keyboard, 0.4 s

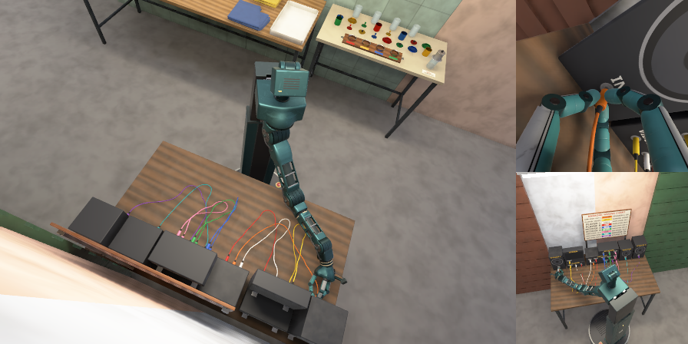R 415 1328 68, -36 30 -88, -86 -48 19, 8, tips 0 -12 151, 11 6 150, -10 6 151. Base. Camera 1374, 10 88 47, 99 -11 0

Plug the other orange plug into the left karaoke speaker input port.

> a1 s2 z4
